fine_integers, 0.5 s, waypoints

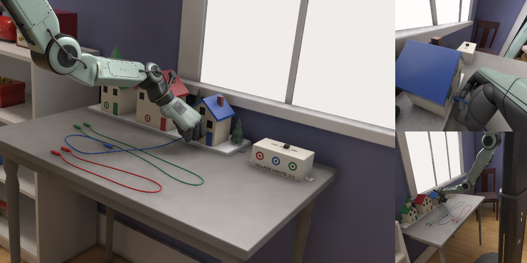R 757 55 816, 40 22 -89, 30 -95 -10, 0, tips 22 43 128, 25 67 131, 8 54 77, -13 51 68. Base. Camera -141 -1081 1347, 59 73 -33, 79 -60 9
75660,5549,81616,-28710,-4132,-6576,0,2213,4296,12805,2459,6662,13090,820,5382,7686,-1342,5055,6845,0,0,0

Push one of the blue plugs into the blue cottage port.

75608,5653,81766,-29008,-3889,-5947,44,2512,6586,11490,2959,4375,11469,820,5382,7586,-1340,5077,6784,0,0,6
